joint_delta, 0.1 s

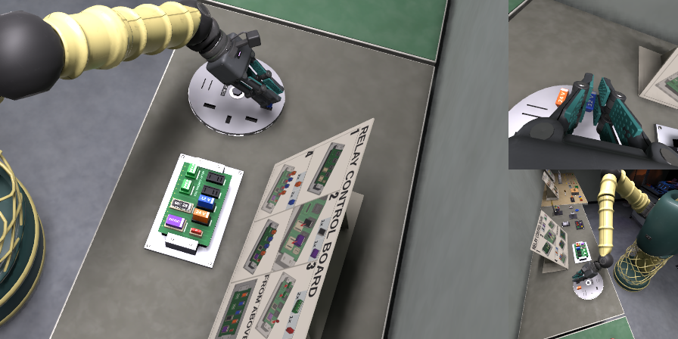R joints 126 5 42 98 68 56 116, 880 39 70, 73 -19 -66, -25 -97 0, 12. Torso joints 532. Camera 765 -837 1296, 6 49 -87, 100 2 8

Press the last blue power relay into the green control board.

R526528497534500499495488
